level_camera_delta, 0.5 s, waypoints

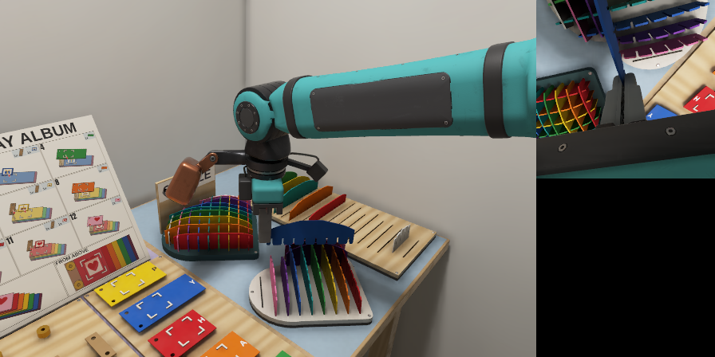R 5 395 589, 0 100 1, 7 0 -100, 1. Base. Camera 482, 1 44 90, 100 -3 0

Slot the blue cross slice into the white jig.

R500538501500498499499 B500500500
